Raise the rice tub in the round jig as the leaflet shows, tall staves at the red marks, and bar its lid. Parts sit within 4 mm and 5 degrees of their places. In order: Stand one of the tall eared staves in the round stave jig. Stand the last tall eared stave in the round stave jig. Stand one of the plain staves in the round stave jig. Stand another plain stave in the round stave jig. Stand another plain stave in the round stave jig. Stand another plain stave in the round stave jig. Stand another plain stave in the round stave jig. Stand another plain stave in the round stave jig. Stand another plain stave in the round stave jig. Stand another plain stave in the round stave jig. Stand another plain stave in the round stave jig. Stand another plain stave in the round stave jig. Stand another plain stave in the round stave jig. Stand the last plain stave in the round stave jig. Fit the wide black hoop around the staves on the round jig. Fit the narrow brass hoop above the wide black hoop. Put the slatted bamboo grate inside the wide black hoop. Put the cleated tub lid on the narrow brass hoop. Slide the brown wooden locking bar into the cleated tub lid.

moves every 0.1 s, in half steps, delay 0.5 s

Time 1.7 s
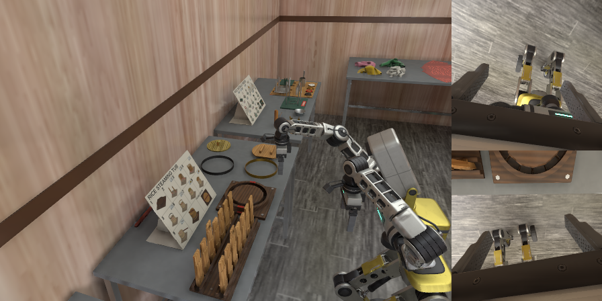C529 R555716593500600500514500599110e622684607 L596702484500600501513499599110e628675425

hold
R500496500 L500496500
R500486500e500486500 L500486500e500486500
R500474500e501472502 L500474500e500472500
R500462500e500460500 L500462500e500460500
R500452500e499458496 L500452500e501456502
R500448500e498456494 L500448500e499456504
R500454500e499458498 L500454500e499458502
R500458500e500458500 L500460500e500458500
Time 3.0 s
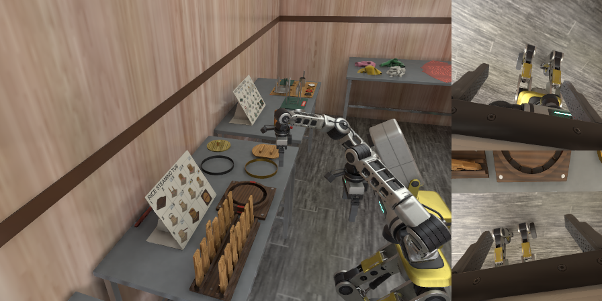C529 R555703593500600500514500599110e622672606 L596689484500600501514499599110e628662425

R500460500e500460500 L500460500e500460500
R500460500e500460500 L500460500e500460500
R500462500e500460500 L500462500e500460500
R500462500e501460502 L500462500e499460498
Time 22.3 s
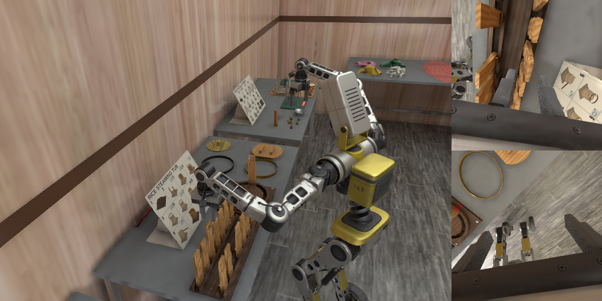C529 R595679698500600500577500564110e654646662 L472719510500600500406500535034e531694480

L498550501e510508491
L498532501
L500516500500500500466
L500504500
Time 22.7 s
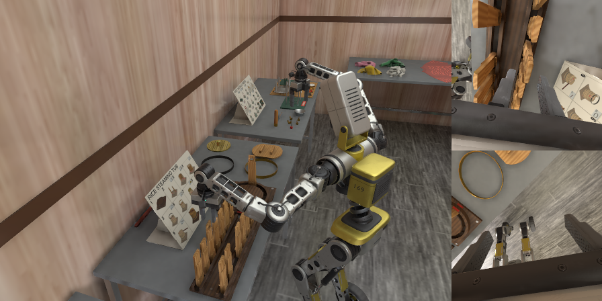C529 R595679698500600500577500564110e654646662 L472724510500600500406500534034e532694480

hold
hold
hold
hold
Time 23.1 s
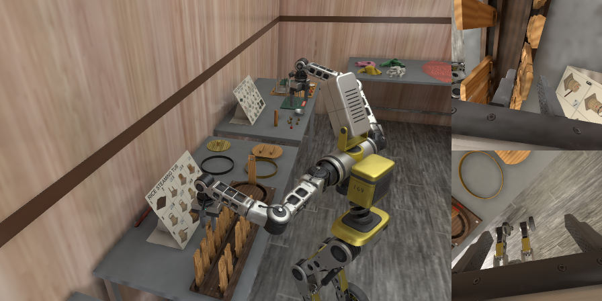C529 R595679698500600500577500563110e653647661 L471731510500600500406500534026e533695478

L500494500
L500466500
L504438499
L523442492
L544464488
L559484494
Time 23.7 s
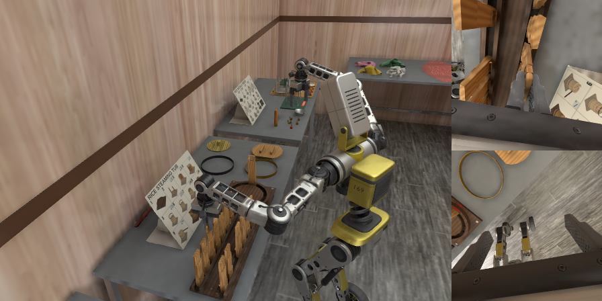C529 R595679698500600500577500564110e653647662 L471732510500600500406500534008e533695478

L563496511500500500500
L556500551
L545500587
L541500611
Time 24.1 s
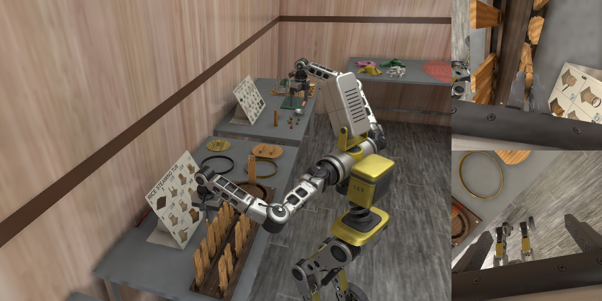C529 R595679698500600500577500564110e653647662 L474721509500600500406500534008e535695478

L541502617
L542502619
L542500619
L544500621
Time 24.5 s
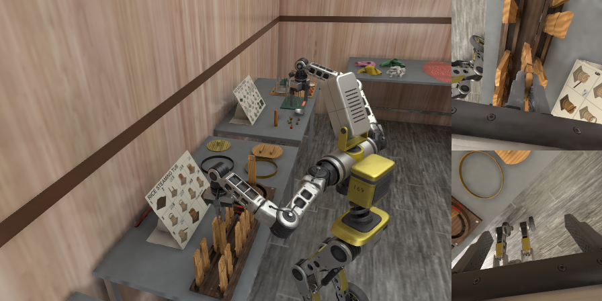C529 R595679697500600500577500564110e653647661 L487720515499600500406499534008e538695475

L544500619e443488570
L540500613e447486577
L536500606502504499500e454486579
L528502584500524500500e465488568
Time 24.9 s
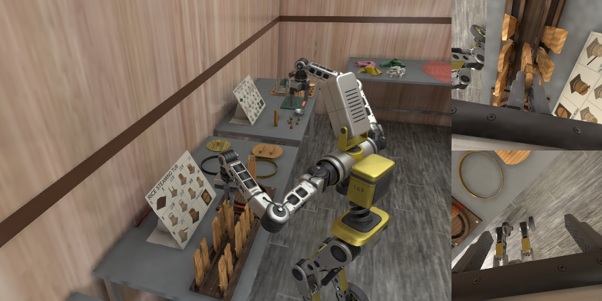C529 R595679698500600500577500564110e653647661 L496720540500600500406500534008e527693484

L517500562500546500500
L509502547502570499500
L506502542502586499500
L503504539500594500500
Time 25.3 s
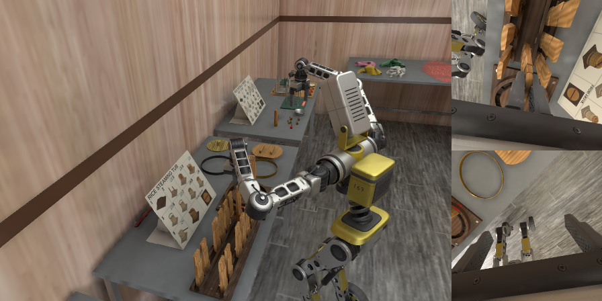C529 R595679698500600500577500564110e654646662 L505720564500600500406500534008e516691501

L501504539500594500500
L499504542500594500500
L499504542500594500500
L500504537500590500500
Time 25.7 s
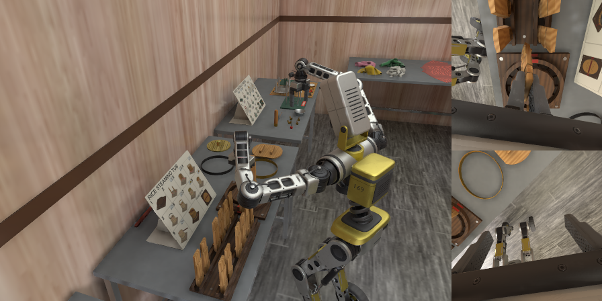C529 R595679698500600500577500564110e654646662 L508720578500600500427500568008e511690511

L501502533500580500500e494498531
L502500520500550500500e497492519
hold
L500500500
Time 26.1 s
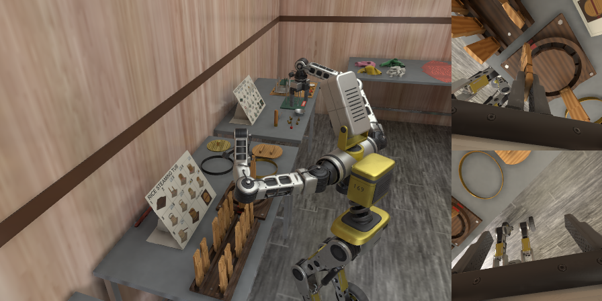C529 R595679698500600500577500564110e654646662 L509721586500600500488500599008e509690519

hold
L500500500500500500500
hold
L500502500
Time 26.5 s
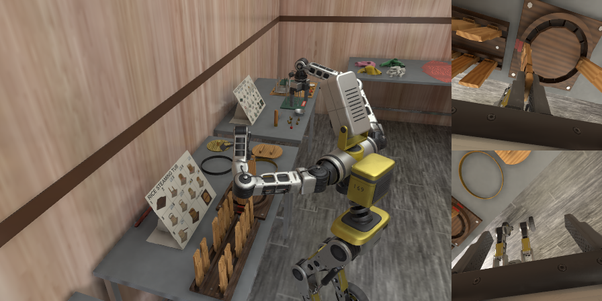C529 R595679698500600500577500564110e654646662 L509722592500600500534500594008e508689524

L498506501
L498510501
L498512501
L500512500
L500510500
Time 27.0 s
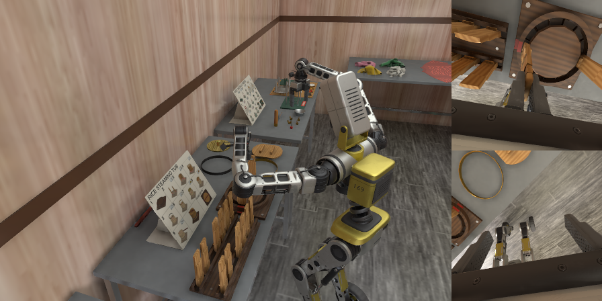C529 R595679698500600500577500564110e654646662 L509722592500600500534500594008e508689524

L500510500
L499510498
L499512498
L500512500
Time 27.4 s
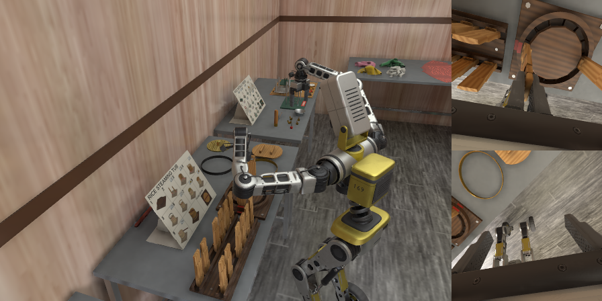C529 R595679698500600500577500564110e654646662 L508724592500600500534500594008e508690523

L500510500
L500510500
L500510500
L500510500
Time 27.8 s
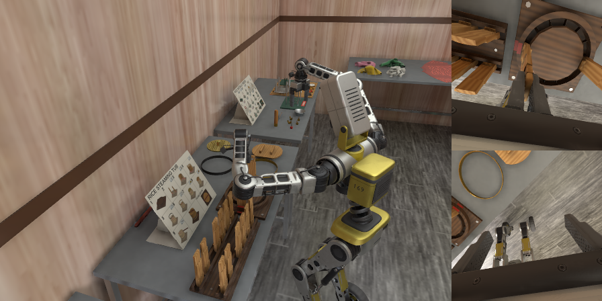C529 R595679698500600500577500564110e654646662 L508727592500600500534500594008e508691523

L500508500
hold
hold
L500500500500500500526
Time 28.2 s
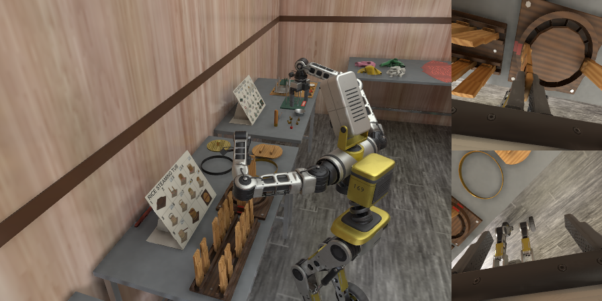C529 R595679698500600500577500564110e654646662 L508729592500600500534500594008e508692522

hold
hold
hold
L500496500
L500474500
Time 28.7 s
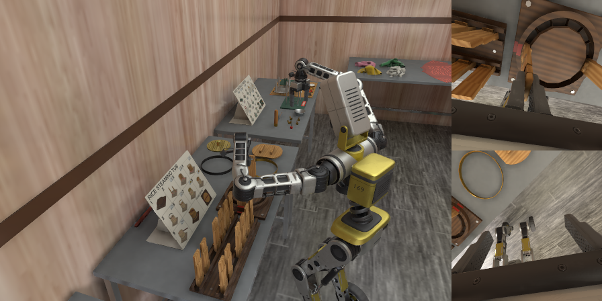C529 R595679698500600500577500564110e654646662 L508730592500600500534500594008e508692522

L500448500500498500500
L499440498500492500500
L498448492500482500500e502474499
L489472474500456500500e506478478
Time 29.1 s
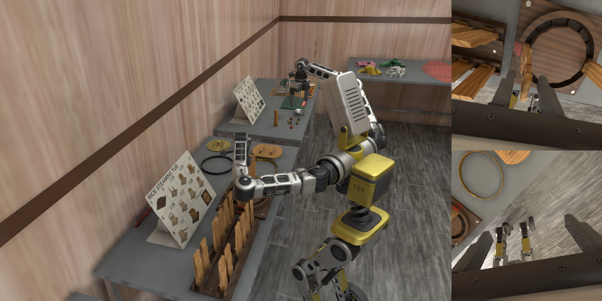C529 R595679698500600500577500564110e654646662 L508730592500600500534500594034e508692522

L478496458500430500500e509494458
L472508454500424500500e510502456
L472510458500428500500
L470514459500422500500
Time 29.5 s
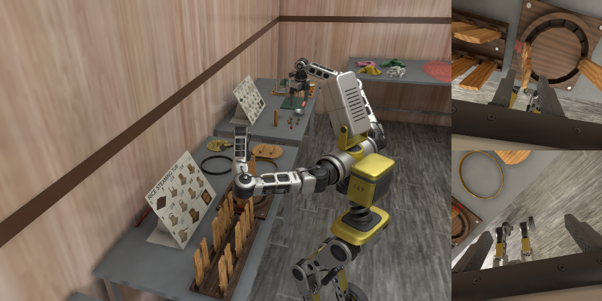C529 R595679698500600500577500564110e654646662 L508720592500600500530500595034e508688523

L467522455500412500500
L464530454500408500500
L467534455500408500500
L471534464500418500500
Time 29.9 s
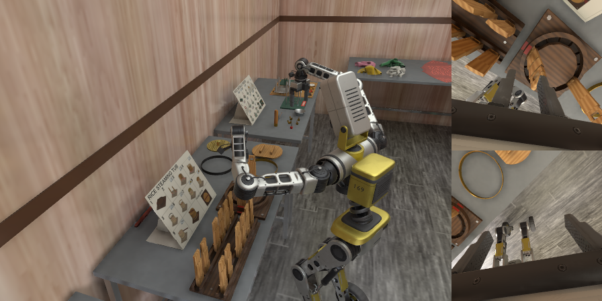C529 R595679697500600500577500564110e654647662 L504719583500600500483500598034e510687515

L477530471498434501500
L487518485498462501500
L496506495
L500500500501498502500
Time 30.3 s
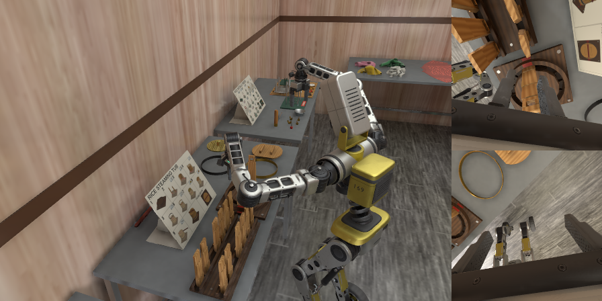C529 R595679698500600500577500564110e654647662 L496724574500600500427500568034e513690506

hold
L500500500
L500504500
L504524499
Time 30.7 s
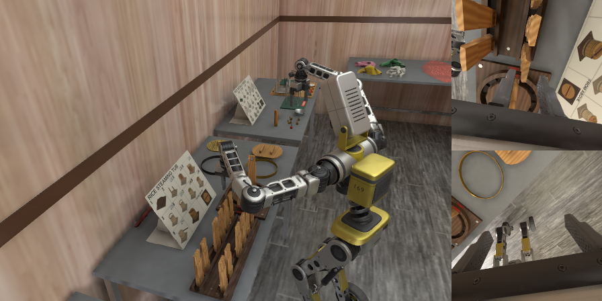C529 R595679698500600500577500564110e654647662 L493729569500600500406500534034e514692503

L506546498
L504554499
L502550499
L500534500
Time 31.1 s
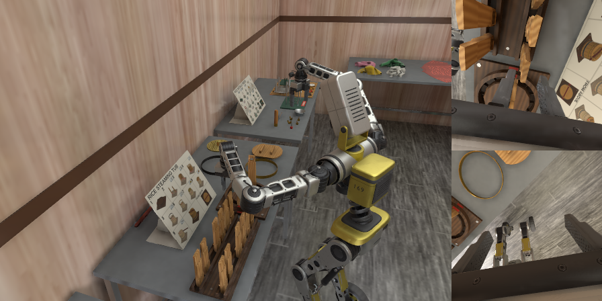C529 R595679698500600500577500564110e654647662 L493729569499600500406500534034e515692503

L500516500500500500466
L500504500
hold
hold
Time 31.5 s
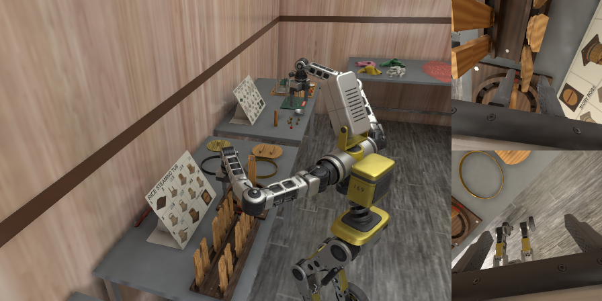C529 R595679698500600500577500564110e654647662 L493738569500600500406500534034e515693501

hold
hold
L500494500
L500466500
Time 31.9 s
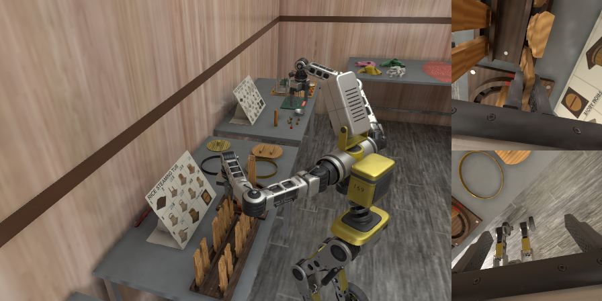C529 R595679698500600500577500564110e654647662 L493742569500600500406500534010e516694501

L499438504500498500500
L501442525500484500500
L499464550500466500500e480484547
L499484579500440500500
L499494600500418500500
L502502610500406500500
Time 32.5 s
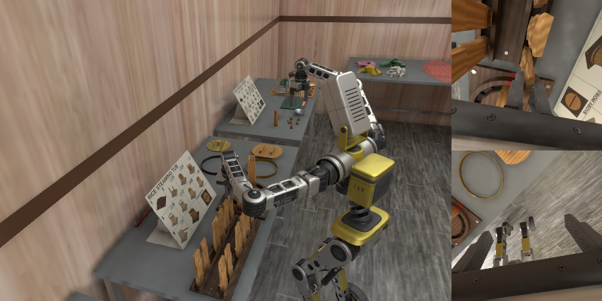C529 R595679698500600500577500564110e654647662 L493737569499600500406499534010e515693502

L506502610501404502500
L514500608501404502500
L520500609502404501500e498484598
L526500609502404501500e506484596
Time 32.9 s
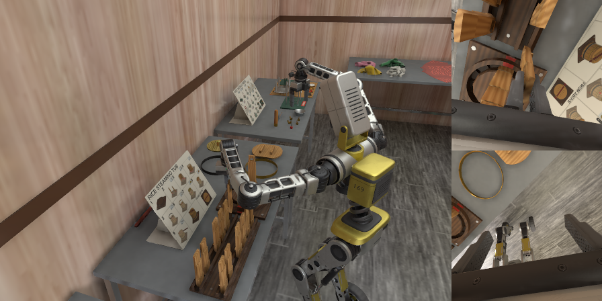C529 R595679698500600500577500564110e654646662 L493730582500600500400500501010e510690516

L532498605501404502500
L534500605501404502500
L534502600501410502500
L539504578502432499500
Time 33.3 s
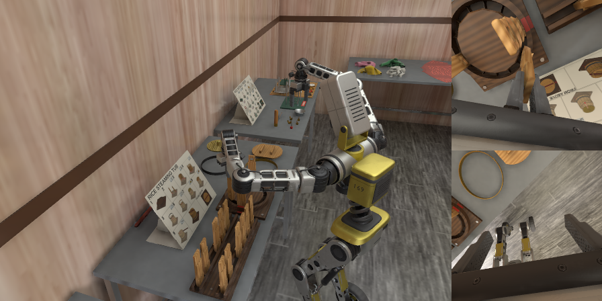C529 R595679698500600500577500564110e654646662 L495730605500600499423500436010e507688538

L541504551502458499500
L543506519502480501500
L542508501
L525506493500500500500
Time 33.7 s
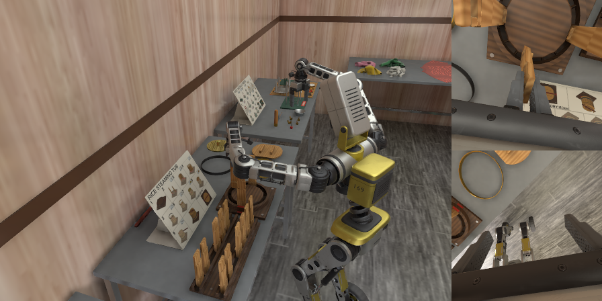C529 R595679698500600500577500564110e654647662 L502730628500600499483499401010e512686560

L510502497
L502500499
hold
hold
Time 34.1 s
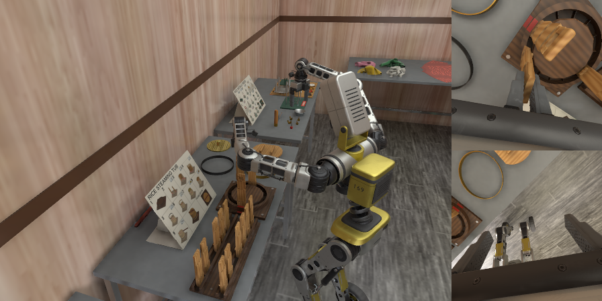C529 R595679698500600500577500564110e654647662 L511731637499600500510500401010e514687565

L501502498
L503506495
L502510493
L503512495
